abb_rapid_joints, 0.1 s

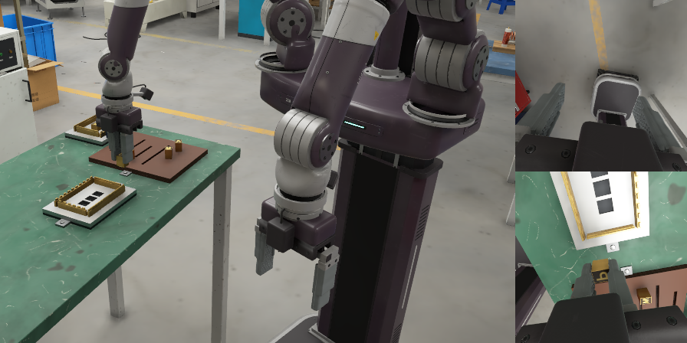R joints 39 35 40 87 -2 19 -56, 348 -425 891, -1 0 -100, 32 -95 0, 21. L joints 2 37 21 90 0 32 -2, 484 204 967, 0 0 -100, 0 -100 0, 94. Torso joints 799. Base. Camera 980 567 1459, -66 -59 -46, -68 73 5
T_ROB_R: MoveAbsJ [39.0,35.0,39.8,86.8,-1.9,18.8,-55.6], vmax, fine, tool0;
T_ROB_R: g_MoveTo 21.2;
T_ROB_L: MoveAbsJ [2.2,37.4,20.8,89.8,-0.1,32.0,-2.1], vmax, fine, tool0;
T_ROB_L: g_MoveTo 94.0;
Set_torso [799.1];
Set_base [0.0,0.0,0.0];

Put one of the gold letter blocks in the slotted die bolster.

T_ROB_R: MoveAbsJ [33.5,40.8,35.4,79.2,-0.4,24.7,-52.1], vmax, fine, tool0;
T_ROB_R: g_MoveTo 0.2;
T_ROB_L: MoveAbsJ [2.2,37.4,20.8,89.9,0.0,32.0,-2.2], vmax, fine, tool0;
